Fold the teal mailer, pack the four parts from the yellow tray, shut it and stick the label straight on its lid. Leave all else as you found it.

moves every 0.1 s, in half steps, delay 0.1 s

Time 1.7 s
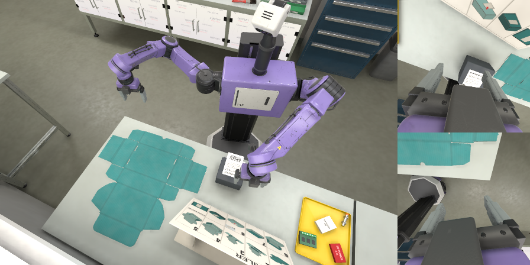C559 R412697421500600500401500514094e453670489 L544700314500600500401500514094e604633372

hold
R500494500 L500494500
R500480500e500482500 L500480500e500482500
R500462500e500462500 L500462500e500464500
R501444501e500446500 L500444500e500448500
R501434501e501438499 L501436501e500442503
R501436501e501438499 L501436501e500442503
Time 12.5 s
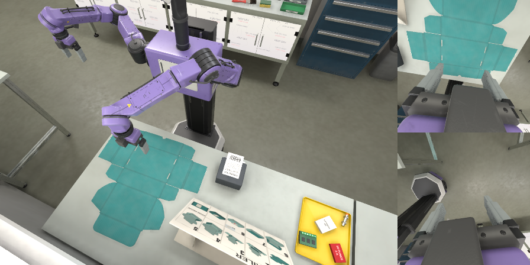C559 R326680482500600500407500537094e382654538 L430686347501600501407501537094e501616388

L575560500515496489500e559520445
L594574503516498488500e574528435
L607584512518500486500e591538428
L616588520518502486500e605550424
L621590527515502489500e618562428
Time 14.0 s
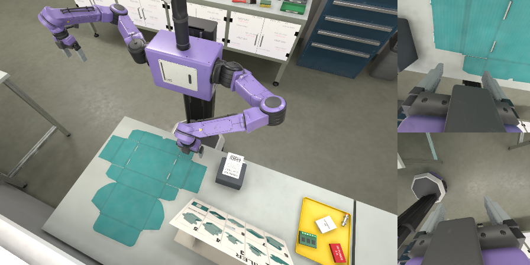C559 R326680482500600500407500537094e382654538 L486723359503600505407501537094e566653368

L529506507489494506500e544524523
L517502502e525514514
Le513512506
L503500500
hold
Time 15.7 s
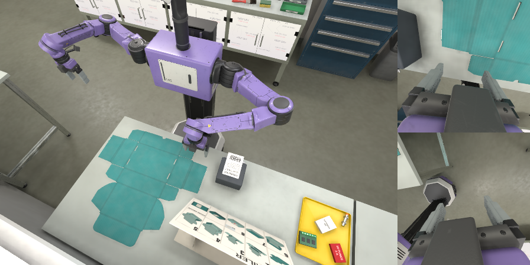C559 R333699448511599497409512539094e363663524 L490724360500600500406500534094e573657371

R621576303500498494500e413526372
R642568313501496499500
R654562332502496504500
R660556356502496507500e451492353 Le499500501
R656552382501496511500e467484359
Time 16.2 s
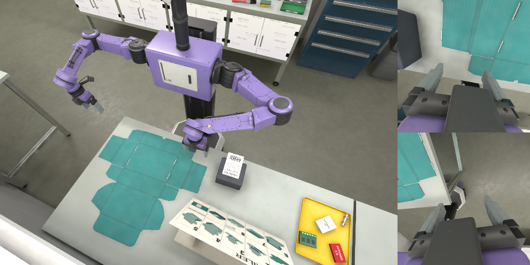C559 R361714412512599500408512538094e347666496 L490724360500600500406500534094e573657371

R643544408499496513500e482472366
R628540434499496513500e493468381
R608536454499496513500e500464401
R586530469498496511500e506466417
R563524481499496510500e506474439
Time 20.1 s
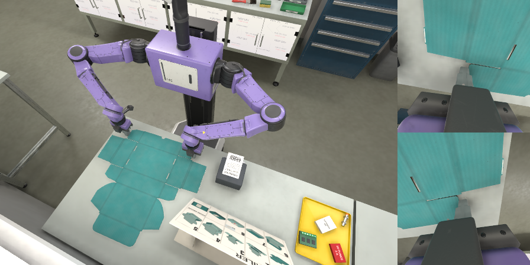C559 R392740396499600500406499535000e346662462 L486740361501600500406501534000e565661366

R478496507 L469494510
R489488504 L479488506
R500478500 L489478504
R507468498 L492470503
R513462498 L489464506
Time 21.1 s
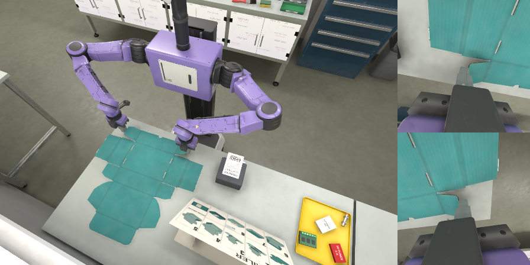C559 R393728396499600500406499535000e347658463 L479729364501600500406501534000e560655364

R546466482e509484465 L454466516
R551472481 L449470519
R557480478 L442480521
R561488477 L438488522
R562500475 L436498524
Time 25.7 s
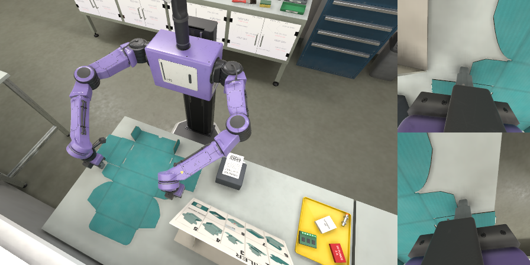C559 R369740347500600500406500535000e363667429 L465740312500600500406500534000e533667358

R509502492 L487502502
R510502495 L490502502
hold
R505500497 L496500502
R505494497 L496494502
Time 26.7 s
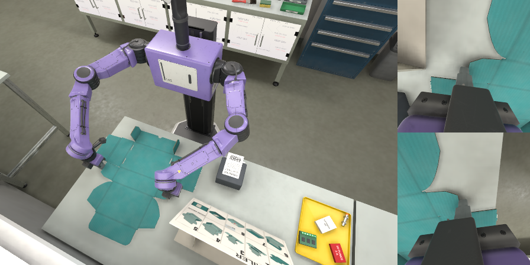C559 R371736346499600500406499535000e364664428 L463736312501600500406501534000e532665358

R522458493e504486496 L479458508
R528456490e505488497 L472456510
R533456487 L467458513
R540460485499500499500 L460460515
R546466482 L453466517e470488503
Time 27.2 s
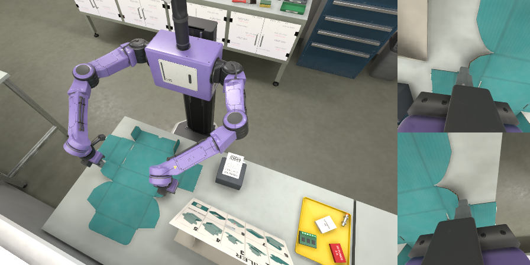C559 R375727345499600500406499534000e365661427 L459727314501600500406501534000e529661358

R553472480 L447472520e465492504
R557480478 L442478521e461496505
R561488477 L438488522
R564500476 L436500524
R564510476 L436510524
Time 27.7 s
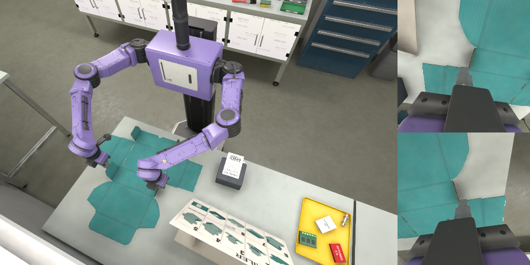C559 R386722341500600500406500535000e370658422 L448721318500600500406500534000e521659359

R560524478 L439524521
R554536478 L443536519
R547538480e528522477 L450538517
R542542486e526528477 L458542517
R529546491 L472548513
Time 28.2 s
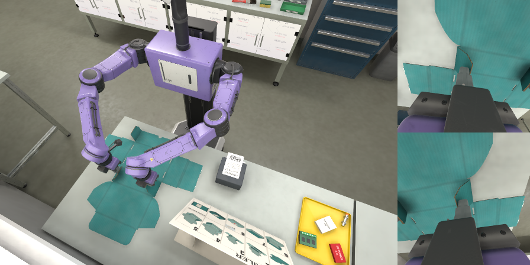C559 R397728337500600500406500534000e376661417 L437728322500600500406500534000e510662361

R518550495 L483550507e483532504
R504552498 L496550502
R497548500 L501548499
R496534502 L505534497
R497518500
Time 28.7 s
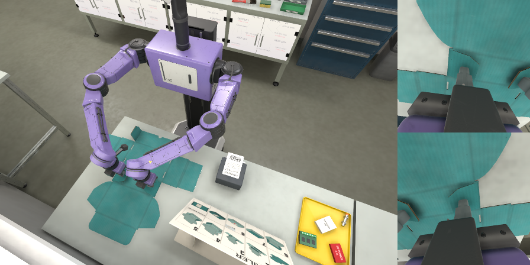C559 R399737336500600500406500534000e378666416 L435737323500600500406500534000e508667362

R499508501 L503508500
R499502501 L503502500
R495488503 L507488498
R488470508 L514470496
R476450518e473476519 L530450500
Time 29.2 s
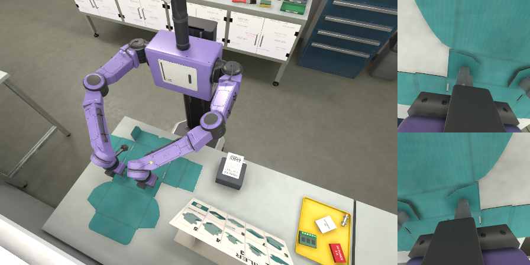C559 R398736336500600500406500534000e377665416 L436736322500600500406500534000e509666361

R467440535e457468534 L546440506
R460448561e437470553 L571448520
R454460585e421468577 L591460536
R448480604e415480590 L608480545e631476491
R443494610e418488598 L616494547e635486499
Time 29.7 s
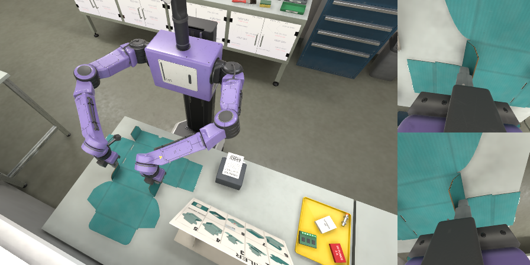C559 R390727348500600499406500534000e364659428 L450727326500600499406500534000e527659358

R431506605e428498599 L623506537e626496505
R419514597e438506597 L625514522e621500514
R406518588e448512595 L628518506e616506520
R399520581e456514592 L629520497e611514526
R395520576e462518592 L630520492
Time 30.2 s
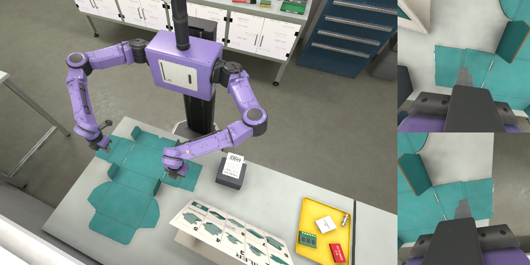C559 R373729367500600499406500534000e351660448 L475729330500600499406500534000e552659361

R398522573 L626522491
R415530563 L606530492
R436538548 L580538494
R462542528 L548542497
R481542512 L523542499
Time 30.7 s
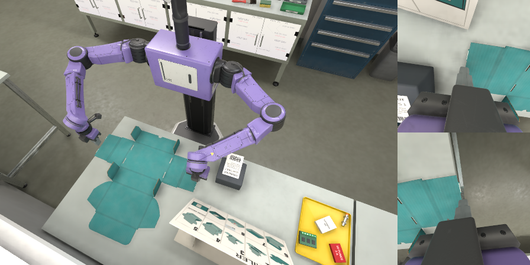C559 R357735379500600500406500534000e347663461 L495735329500600500406500534000e567662367

R493536505 L507536501
R499526501 L503528500
R501516501 L500516500
hold
hold
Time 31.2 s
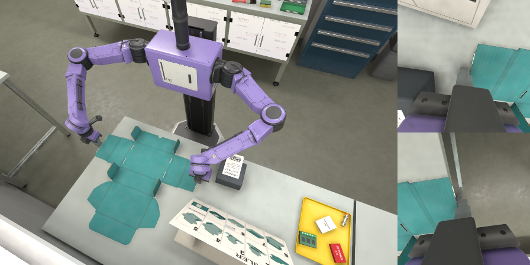C559 R357740380500600500406500534000e347664460 L496740329500600500406500534000e567664367

hold
R500500497
hold
R501498499 L499504501
R504496501 L493502505
R507494501 L489502506
R508496499 L485502508
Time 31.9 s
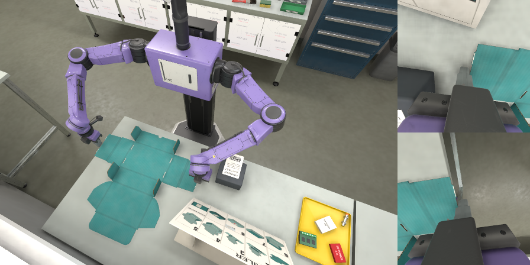C559 R357740380500600500406500534000e347664460 L495740329500600500406500534000e567663367

R510498498 L483502507e491510495
R508500497 L485502505e493506496
Le499508499
R505500497
R505496497 L492498503
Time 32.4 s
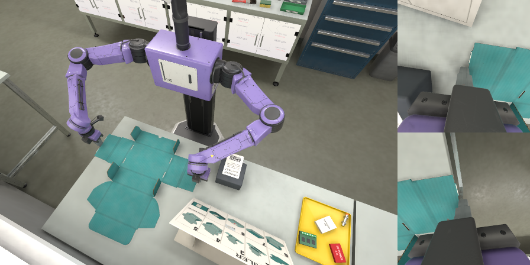C559 R358740379499600500406499534000e347664460 L494740330501600500406501534000e566664366

R505492497 L492492503
R505482497 L492482503
R508474497 L492472503
R513466498 L488464505
R517460496 L483458507
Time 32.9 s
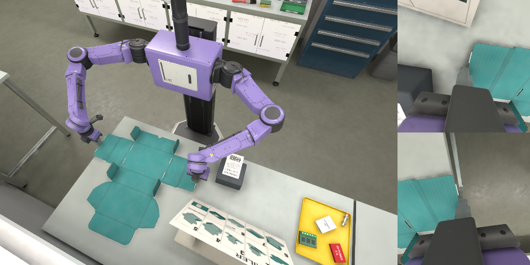C559 R358736379499600500406499534000e347663460 L493736330501600500406501534000e566663366

R521456492 L479454508
R528454490e502488494 L472454510
R533456487e502490494 L468454512
R540458485 L461456514
R547462483 L453458517
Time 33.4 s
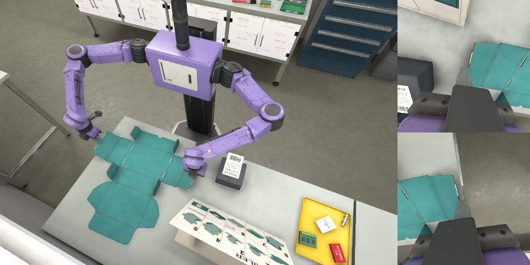C559 R362727378499600501406499535000e347660459 L489727332501600500406501534000e564659366

R553466480 L446464519
R560474478 L440472522
R564480476 L436480524e459488485
R565492475 L433490524e455494484
R568504475 L433504524
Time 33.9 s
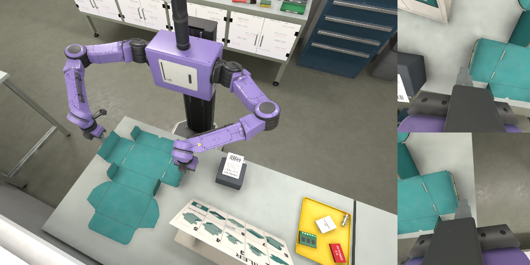C559 R372721374499600500406499534000e349657455 L479721335501600500406501534000e558655363

R565516475 L435516522
R561528477e516508458 L439528521
R553536480e513514464 L446536519
R546546482 L452542518
R536550487 L461544514
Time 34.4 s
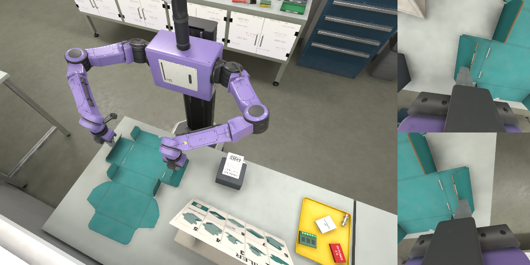C559 R386724369500600500406500534000e353657446 L467725340500600500406500534000e546656360

R525552490 L469546510
R519548493 L478544507e481524494
R512546495 L486542504e488528495
R507542498 L492538503
R504536498 L496532502
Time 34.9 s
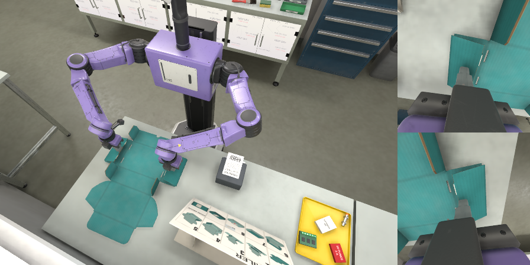C559 R390734368500600500406500534000e354660442 L462734341500600500406500534000e542660359

R501526499 L497524500
R500516500
L500508500
hold
R496494502 L504496498
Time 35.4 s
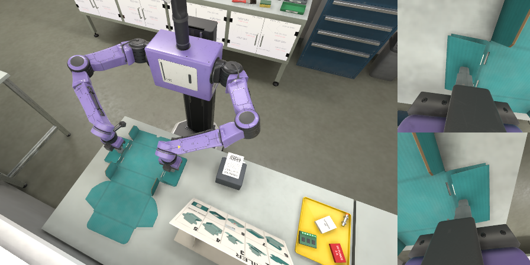C559 R390737368500600500406500534000e354661441 L461736342500600500406500534000e541661358

R492478503e496498507 L508480497
R481460507 L519460493
R468444512 L532444488
R453442517 L547442483
R439450523 L562450478e560480516
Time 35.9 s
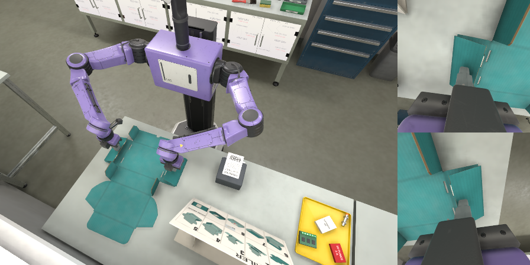C559 R386729369500600500406500534000e353658445 L466729340500600500406500534000e546657360

R431472527 L571470474e560494516
R428496527 L572496473e560510516
R440526522 L560526478
R460556515 L540554485
R481570507e497530500 L519568493
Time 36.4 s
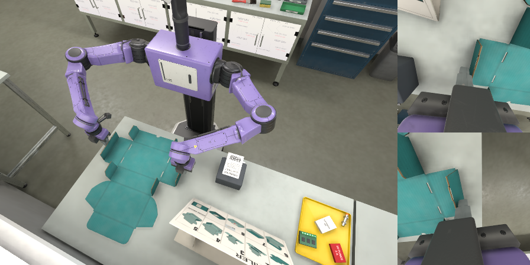C559 R374728374500600500406501534000e349659453 L478729336500600500406500534000e556659362

R493574502e501532490 L503568497
R497584500 L491558498
R504546493 L487540499
R514520496 L490522505
R518506497 L491508508
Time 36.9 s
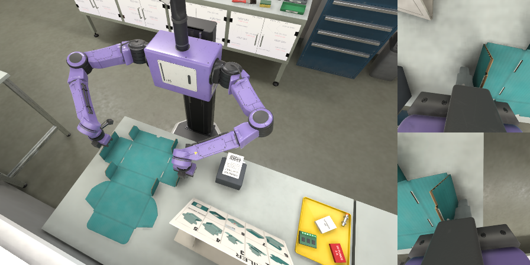C559 R373740374500600500406500534000e349663452 L478739335501600500406500535000e555663362

R518502495 L488504508
R511502494 L485502505
R510502495
L490502502
R507498498 L496498502
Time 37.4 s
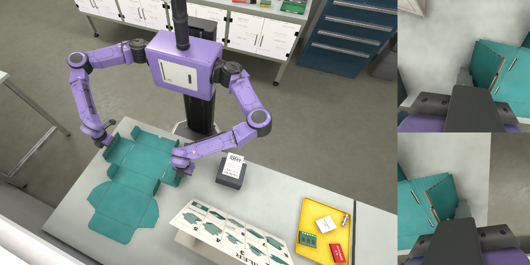C559 R375740373500600500406500534000e350663450 L476740336501600500406501534000e553663361

R505492497 L496492502
R505484497 L496484502
R507476498 L496476502
R508470499 L493468502e500496500
R510464498e500490503 L490464505e500492500
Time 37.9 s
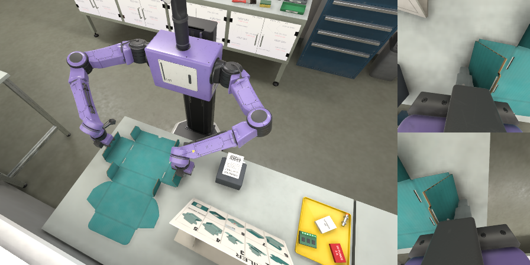C559 R376737373499600500406499535000e350662450 L476737336501600500406501535000e553661361

R512462495 L488462505
R517460493 L483460507
R522458493 L479458508
R526458491 L475458510
R529460491 L472462510
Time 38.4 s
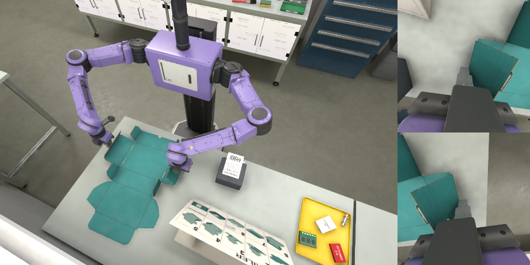C559 R378729372499600500406499535000e351659449 L473729337501600500406501534000e552658361

R531464490 L471464512
R518472495 L483472507
R495482503 L507482498
R468492512e490506523 L532490488e533508508
R449496519e485512535 L551496481e548510513
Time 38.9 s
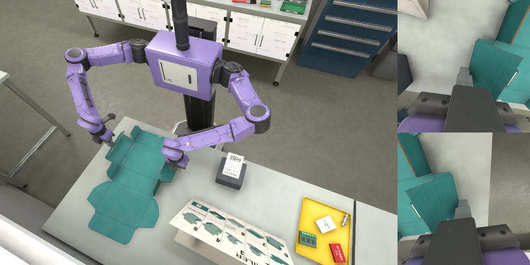C559 R380724372500600500406500534000e351656449 L472724338500600500406500535000e551655361

R445496520 L555496480
R449490519 L553492480
R460488515 L540490485
L524492491
hold
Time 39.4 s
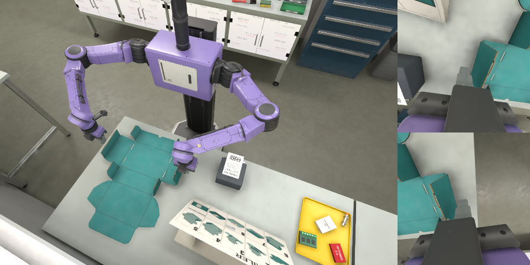C559 R371722375500600500406500534000e349658455 L481723334500600500406500534000e559656364

hold
hold
hold
R500474500500492500500 L502482504
R503448500499482499500 L503464508
R510418498496470499500 L504442514
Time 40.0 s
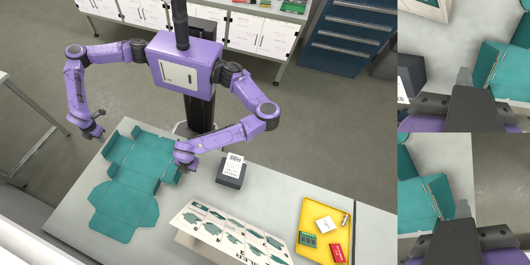C559 R370719375500600500405500531000e349656456 L482720335500600500406500534000e560655364

R518406495494460498500e503478503 L503428524e510474509
R533422489494454498500 L498426538
R549450484496450499500 L493434556
R563474481496450499500 L489456570
R568488477494450498500 L484476582
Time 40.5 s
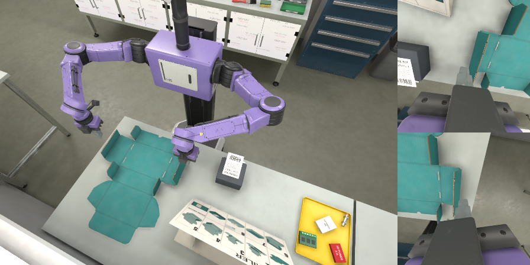C559 R377706373502600496400502500000e350653454 L481707343500600500406500534000e562649366

R571494477496450496500 L480492589e497486503
R574496477496450496500 L477498592
R574496477494450498500e513508464 L477502592
R574498477494450498540e515510462 L477502592
R574502477493450496540e515514462 L479502593
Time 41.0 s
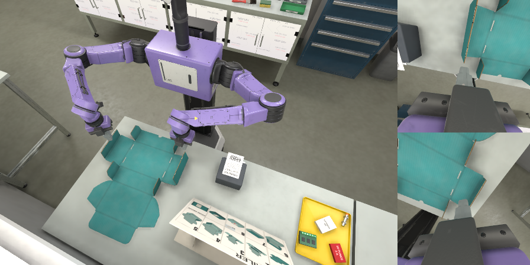C559 R392705368506600494406503466018e353653447 L477706361500600499406500534000e560646367

R574508477494450498540e517514459 L479502593
R574520477494450498530 L479502593
R575534476494448498500 L477504592
R575546476494448498500 L478516588e463486491
R576550474493450496500 L479532581e458498487
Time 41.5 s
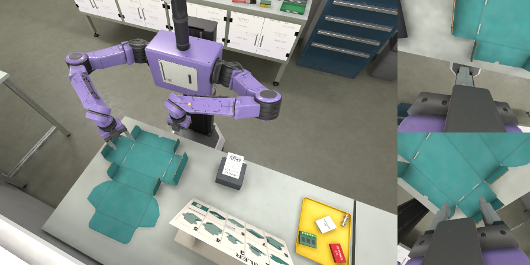C559 R407709363510599493424503435070e357657438 L472707379500600499406501534000e554641366

R574554474493450496500 L482554559e462514482
R574558474493450496500 L489572536e466528481
R572572476494450498500 L492584515e475540480
R568588477494454498500 L496588502e482548481
R554598481496462496500 L497584497
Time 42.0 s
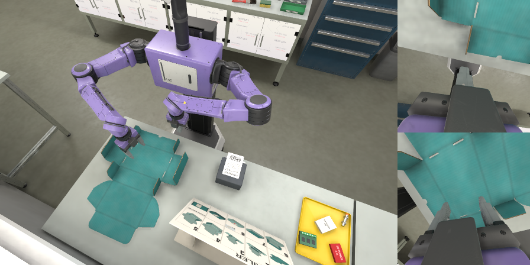C559 R421722358514599494451501413070e363666429 L469721387501600500406501534000e547646362

R539596486497470497500e523564480 L497572495
R524580491496480499500 L498556496
R517562496496486499500 L500540497
R510548498 L500524500
R506536500
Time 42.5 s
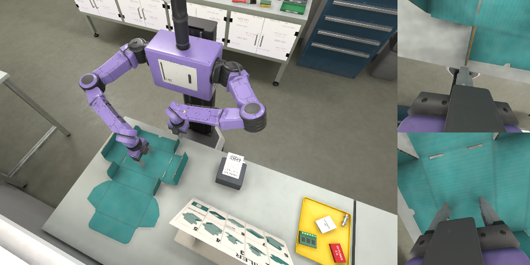C559 R427737356516598494465500406070e366674425 L469732386500600500406500534000e545652360

R500524500 L500504500
hold
hold
hold
hold
hold
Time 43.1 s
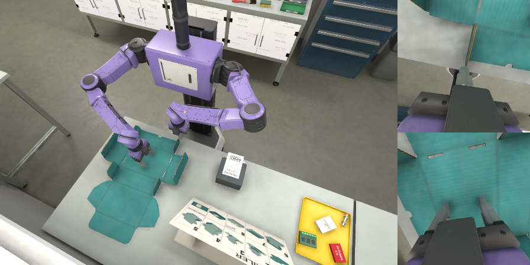C559 R427739356516598494466500406070e367676425 L469733386500600500406500534000e545652360

L498500496
L497500495
hold
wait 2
L495500490
L492500482e497508500
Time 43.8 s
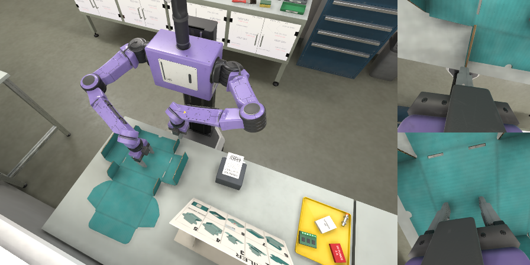C559 R427739356516598494466500406070e367676425 L469733386500600500406500534000e545652360

L489496479
L490490481
L492482482
L493474481
L491468474
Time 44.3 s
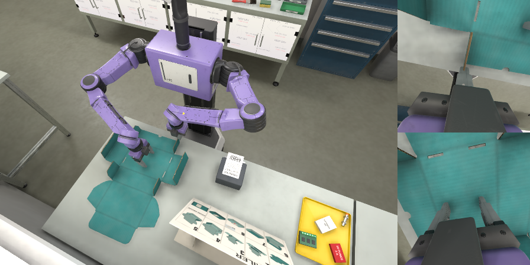C559 R427739356516598494466500406070e367676425 L468730383500600500406500535000e545652360

L488464468
L486464461
R500518500 L484464454e503490503
L481468449503500500500
L480472445508500497500
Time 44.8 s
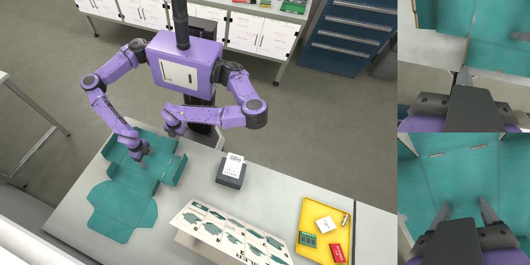C559 R427739356516598494466500406069e367676425 L465722377500600501406500534000e545649361

L477478439514500496500
L476484436517500493500
L476492436518500495500e474514493
L478500438519500493500
L479508442518500495500
